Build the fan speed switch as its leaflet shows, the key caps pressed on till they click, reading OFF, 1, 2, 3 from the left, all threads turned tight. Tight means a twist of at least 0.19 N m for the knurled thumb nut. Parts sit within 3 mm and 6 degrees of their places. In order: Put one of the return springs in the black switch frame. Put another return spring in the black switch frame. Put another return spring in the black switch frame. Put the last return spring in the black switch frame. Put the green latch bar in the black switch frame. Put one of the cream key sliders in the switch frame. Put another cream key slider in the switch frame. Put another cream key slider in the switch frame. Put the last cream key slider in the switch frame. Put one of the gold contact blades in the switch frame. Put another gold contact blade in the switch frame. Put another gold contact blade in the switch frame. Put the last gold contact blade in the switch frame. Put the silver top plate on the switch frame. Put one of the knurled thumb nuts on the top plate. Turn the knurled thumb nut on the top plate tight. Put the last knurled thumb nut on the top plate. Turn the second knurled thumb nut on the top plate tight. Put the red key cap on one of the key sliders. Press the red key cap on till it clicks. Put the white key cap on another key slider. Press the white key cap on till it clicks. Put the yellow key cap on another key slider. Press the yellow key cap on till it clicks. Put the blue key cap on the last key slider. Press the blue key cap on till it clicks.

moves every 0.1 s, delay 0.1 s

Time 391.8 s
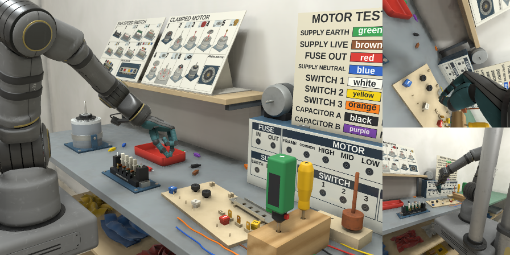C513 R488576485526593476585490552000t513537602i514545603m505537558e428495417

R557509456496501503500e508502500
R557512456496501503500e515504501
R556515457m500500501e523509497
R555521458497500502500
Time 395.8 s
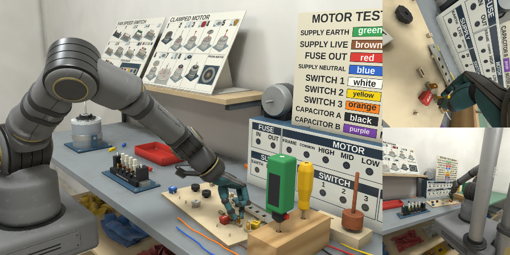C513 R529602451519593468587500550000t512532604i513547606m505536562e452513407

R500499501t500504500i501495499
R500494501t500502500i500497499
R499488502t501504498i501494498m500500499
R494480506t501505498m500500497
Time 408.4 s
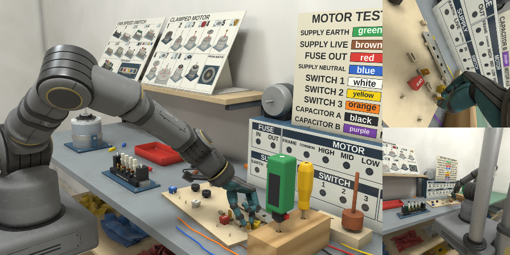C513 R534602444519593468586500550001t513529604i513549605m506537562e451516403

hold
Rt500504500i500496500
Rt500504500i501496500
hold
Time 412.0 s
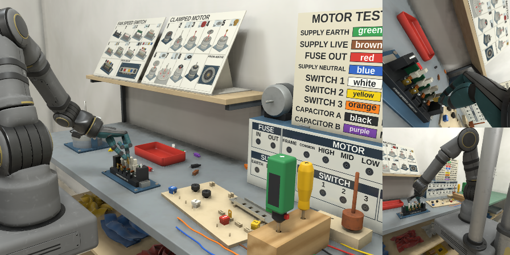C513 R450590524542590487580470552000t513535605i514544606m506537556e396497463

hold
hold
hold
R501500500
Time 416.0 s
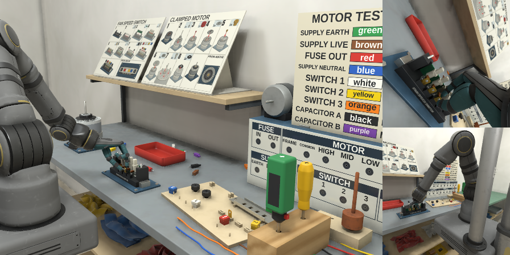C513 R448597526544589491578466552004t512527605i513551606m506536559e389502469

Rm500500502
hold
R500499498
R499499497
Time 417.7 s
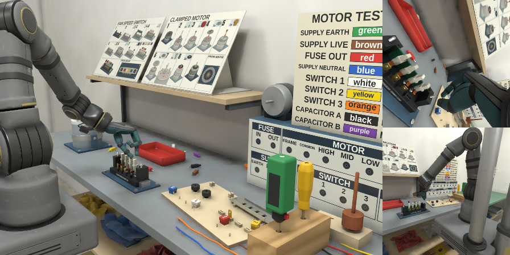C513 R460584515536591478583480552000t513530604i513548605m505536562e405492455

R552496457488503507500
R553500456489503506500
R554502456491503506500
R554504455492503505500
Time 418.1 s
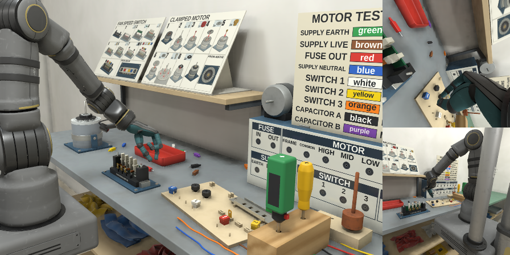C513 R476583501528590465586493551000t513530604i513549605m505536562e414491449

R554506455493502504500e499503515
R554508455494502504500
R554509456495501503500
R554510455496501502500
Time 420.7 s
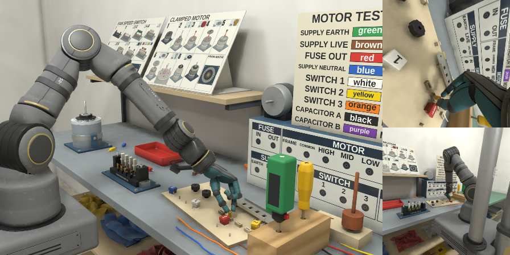C513 R525602459519586453588506547000t513530604i513549605m505536562e436506474

hold
hold
hold
Rt500504501i501495500
hold
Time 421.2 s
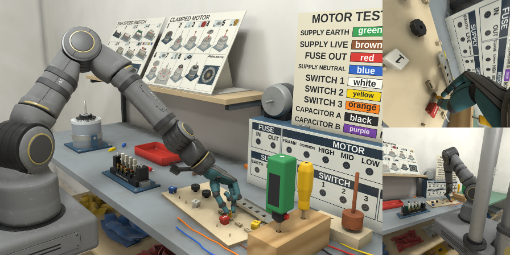C513 R525602459519586453588505546000t513530604i513549605m505536562e436507475

Rt501504500i501494499
Ri500497499
Rt501504498i501495498m500500498
Rm500500497
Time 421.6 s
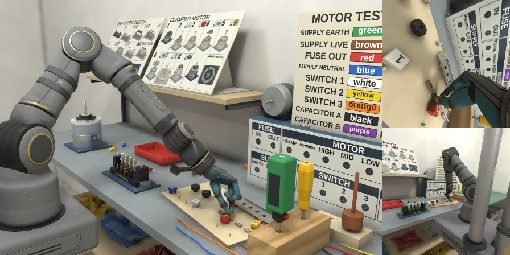C513 R525602459519586453588506546000t513533605i514545606m505536562e436507475

Rt500504499
Ri500496499m500500497e500501502
Re499503505
Re498504507
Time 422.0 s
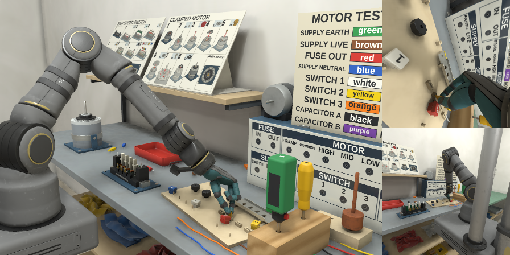C513 R525602459519586453588506546000t513534604i514545605m505537559e436507475

R500496500e497499500
R500490500e497491490
R497482503501500500500e493482479
R492475507e487477472
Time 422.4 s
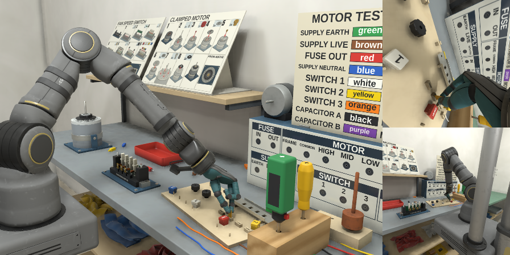C513 R525602459519586453588506547000t512534605i514544606m505537558e436507475

R481470516502499498500e473476476
R469469525503498497500e460477482
R459471534504498496500e449482489
R453474539504498495500e445485489
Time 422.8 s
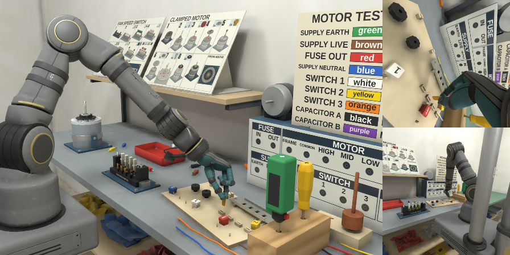C513 R520593463521587455588503548000t512534605i514544606m505537558e428499468

R449479542504498495500e445489487
R447482543504498494500e447491483
R446484543505498494500t501505498i501495498m500500499e450495482
R446486544505498494500t501506498i501494498e454498482
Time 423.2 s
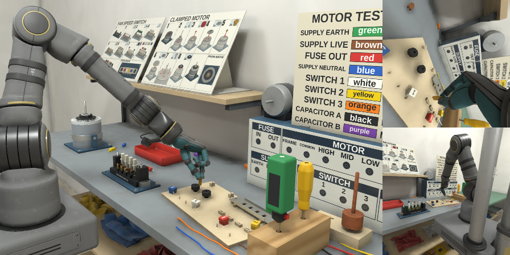C513 R505585476528587460587496550000t512534605i514544606m505536558e411495465

R446488544505498494500m500500499e457501483
R445491544505498494500e460504485
R445493545505498494500m500501499
R445496545505498494500
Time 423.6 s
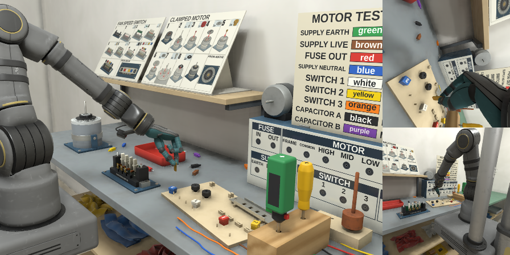C513 R488581491535587465585487551000t512534604i514544605m505537557e396495460

R445499545504498494500e474508494
R446503545504498494500e482506497
R447509544504498494500e491505503
R448515543505498494500e493507511
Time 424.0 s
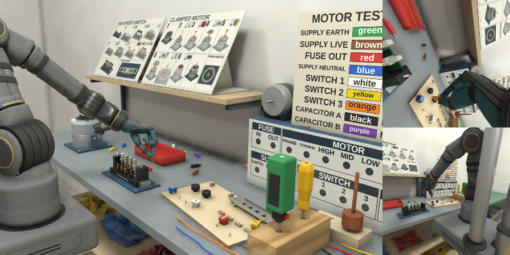C513 R471580505542586470582478552000t512534604i514544605m505537556e387498458

R454524538504498495500e488514520
R462532531504498496500e482520526
R475533521
R486528511
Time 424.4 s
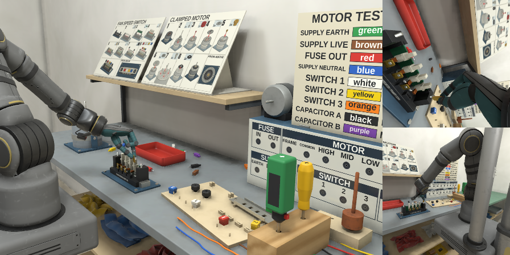C513 R456586518548584475580470552000t512534604i514544605m505537556e383502463

R494518505
R499510501
Rt501504499i501496499
hold
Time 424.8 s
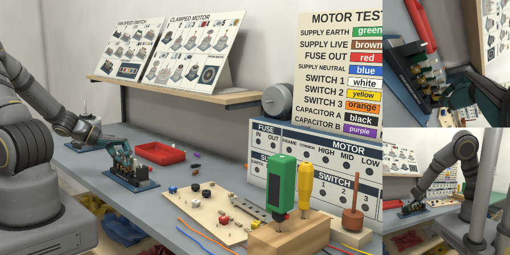C513 R452594521549584476579469553000t512534604i514544605m505537556e379507468

Rm500499501
hold
hold
hold
hold
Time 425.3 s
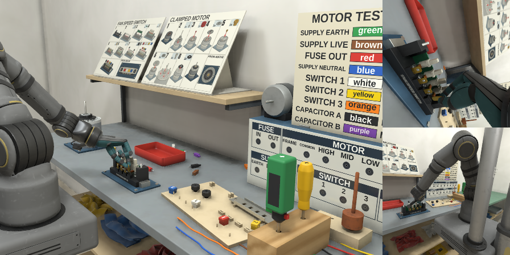C513 R452594521549584476579469553000t513534604i514544606m505536557e379507468

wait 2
Re509495500
Re514492500
R501500499501499499500
R501502499502498499500
R501503499503498498500
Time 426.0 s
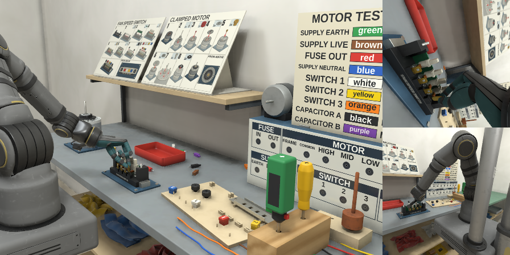C513 R452594521549584476579469553000t513534604i514544606m505536557e382505468

R501504498503498498500
R501504499503498498500
R501504499
R501505499
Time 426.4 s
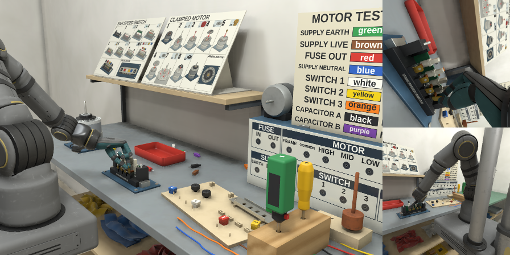C513 R452595521551584480577465554000t513534604i514544606m505536557e380507468

R501505499
R501504500
R501502500
hold
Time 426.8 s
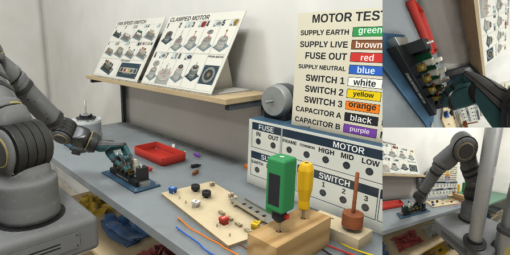C513 R452597521552583481576464554000t513534604i514544606m505536557e378508469

hold
Rt501504499
Rt500501500i500498500
Rt500499500i500501500
Rt500499500i500501500
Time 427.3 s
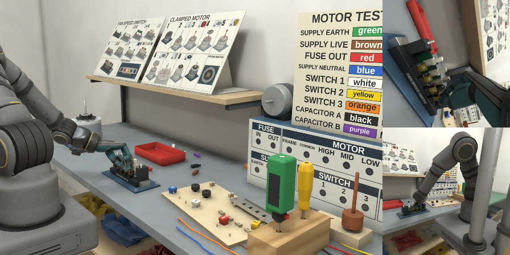C513 R452597521552583481576464554000t513534605i514545606m505536557e378508469

Rt500499499i500503500
Rt500498499i499504500
Rt500496500i499508500
Rt500494500i498512499m500500503
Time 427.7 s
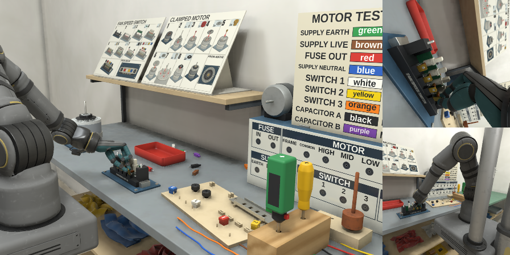C513 R452597521552583481576464554000t512531604i514544606m505536557e378508469

Rt500496500i499507499m500500504
Rt500499500m500500504
hold
R500499499m500500502
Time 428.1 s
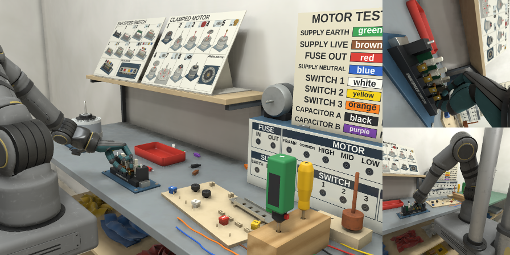C513 R452597521552583481576464554005t512526604i513552605m505536561e378508469

R499499498i500499500
R499499497
hold
hold
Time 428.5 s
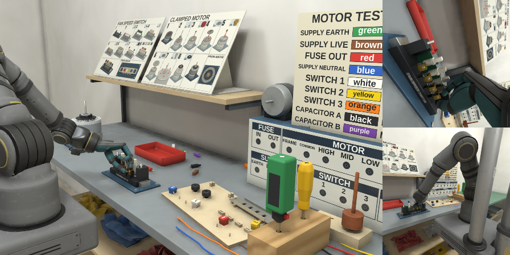C513 R451597520552583481576464554005t512527605i513552605m506536562e378508469

hold
R501494500i500501500
R500487500
R499478501498496502500
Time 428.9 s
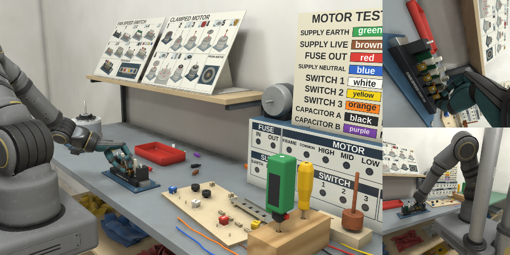C513 R451596520552583481576464554005t512527605i513552605m506536562e378508468

R498472501495490506500
R498476502491479512500
R499484501487469518500
R500494500486461521500
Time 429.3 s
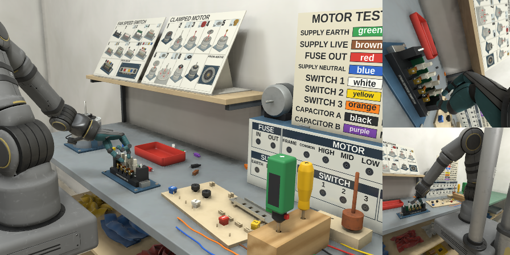C513 R450588521548586483571474566005t512527605i513552605m506536562e387499461

R500500499486457522500e601478451
R500504499488454522500
R501503500490453522500e599508452
R502503501493452521500
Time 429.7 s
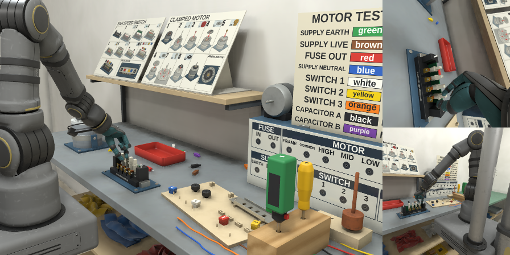C513 R449588521533594487536500593005t512527605i513552605m506536562e415490446

R502505501495452520500e611548453
R502509500497451519500e607569459
R501512500498451519500e596588468
R500515500500452518500
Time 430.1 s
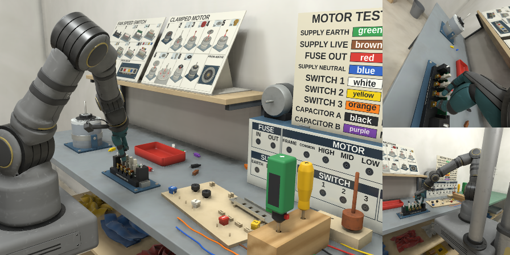C513 R450590521517598494485509598005t512527605i513552605m506536562e449502431

R499517499502457516500
R499518499503467512500
R499516500502478507500e520540503
R500511500501488504500e509519505
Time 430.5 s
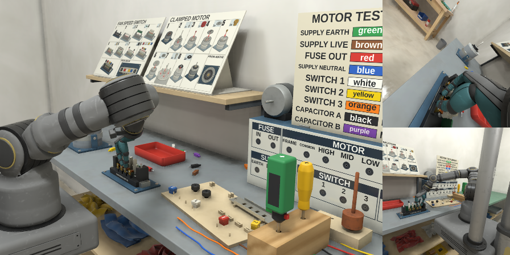C513 R449595521502600499444502583005t512527605i513552605m506536562e470529425

hold
hold
R500500500500499500500
hold
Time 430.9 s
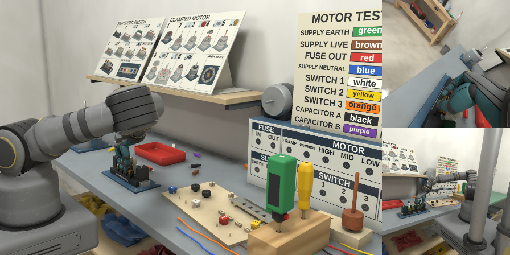C513 R449597522499600500438500578005t512527605i513552605m506536562e473534427

R500500500
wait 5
R499500500
hold
hold
hold
hold
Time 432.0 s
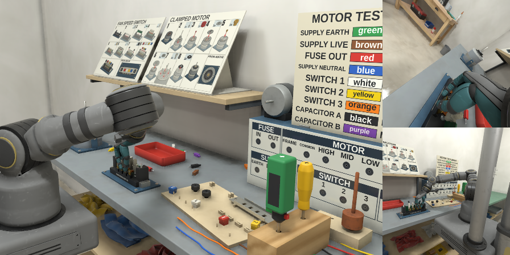C513 R449597522500600500437500578005t512527605i513552605m506536562e473534427

hold
R501499500
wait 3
R501501500
R502502501e499495502
R504502502e498493503
R504501503e498492504
R504501503
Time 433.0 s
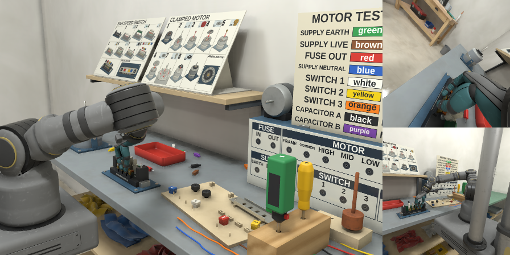C513 R449597522500600500437500578005t512527605i513552605m506536562e473533427

R504500502
hold
hold
R499500499
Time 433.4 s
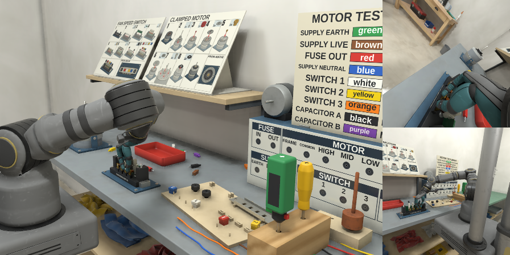C513 R450598523500600500437500578005t512527605i513552605m506536562e472532428

R498500498
hold
hold
hold
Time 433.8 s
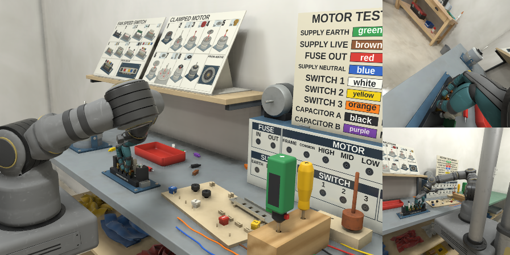C513 R450598522500600500437500578005t512527605i513552605m506536562e472532428

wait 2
R500495500
R500489500501501500500
R501479498501503499500
R502470495500506500500
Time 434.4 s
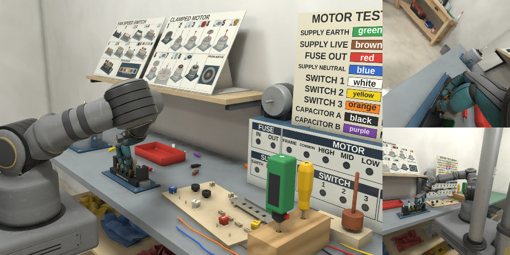C513 R450597522500600500438500578005t512527605i513552605m506536562e472531428

R503461489500512500500
R504456484500517500500
R505458481500521500500
R505465480500522500500
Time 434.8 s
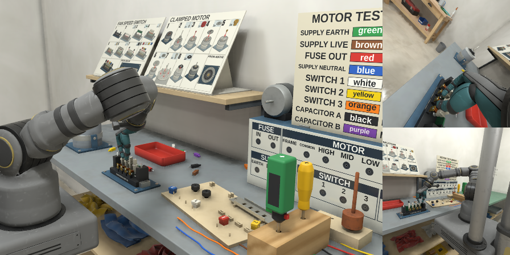C513 R451586520500600501446500584005t512527605i513552605m506536562e467525422

R505479484499518500500
R504491488500513500500
hold
R501500497500504501500
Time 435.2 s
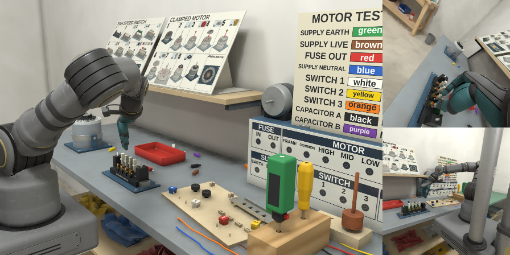C513 R452577514501600500465500594005t512527605i513552605m506536562e459517414

hold
hold
hold
hold
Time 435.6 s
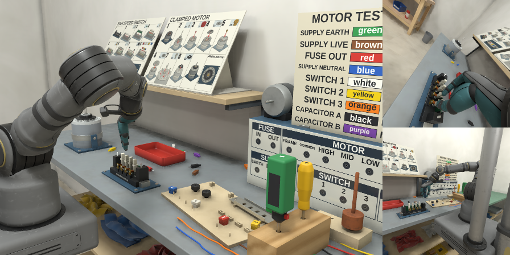C513 R452577513500600500468500595005t512527605i513552605m506536562e458516412

R502498499
R505495499501502499500
R510490497502504498500
R516485496503507497500e487492490
R522479493503509496500e481488488
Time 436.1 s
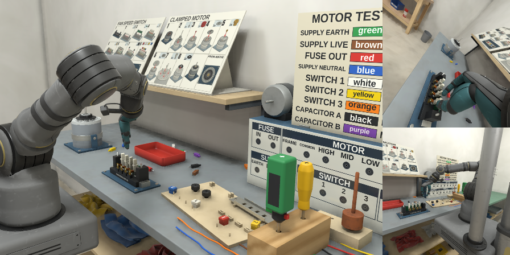C513 R454575513501600501471499596005t512527605i513552605m506536562e457516412

R526473491504512495500e474484486
R530468488504514494500e468482485
R533464485505516493500e461480486
R534462483505517492500e456477489
